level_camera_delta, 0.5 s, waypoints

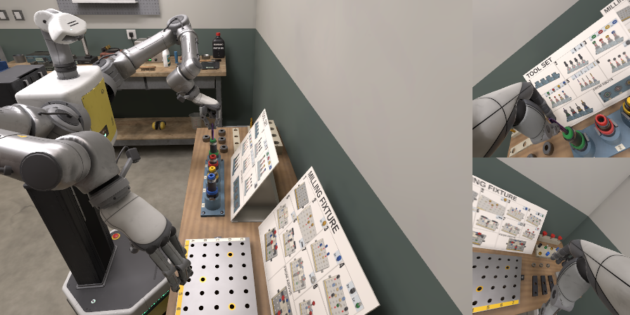R -143 441 322, 0 100 0, 86 0 -51, 104, tips 9 -10 133, 25 112 135, 7 113 135, -11 113 131. L -99 518 1034, 6 100 1, -99 6 -12, 0, tips 17 -39 134, 17 -60 135, 7 -49 68, -11 -46 60. Base. Camera 735, 0 55 84, 100 0 0

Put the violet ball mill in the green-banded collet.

R500500500 L501527500499500499500t501486496i502512496m500500500r500500500 B500500500
